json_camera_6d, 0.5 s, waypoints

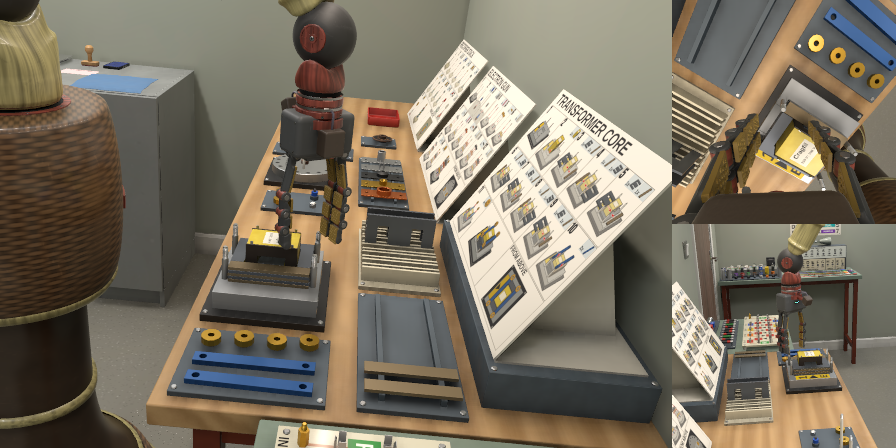R -40 10 910, -9 91 41, -83 15 -53, 65. Base. Camera 498, 9 -91 -41
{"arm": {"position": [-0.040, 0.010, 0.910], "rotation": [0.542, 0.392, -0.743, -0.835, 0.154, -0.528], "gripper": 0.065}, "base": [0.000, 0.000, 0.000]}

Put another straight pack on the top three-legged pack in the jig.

{"arm": {"position": [0.022, 0.091, 0.810], "rotation": [0.930, 0.221, -0.293, -0.356, 0.351, -0.866], "gripper": 0.023}, "base": [0.000, 0.000, 0.000]}
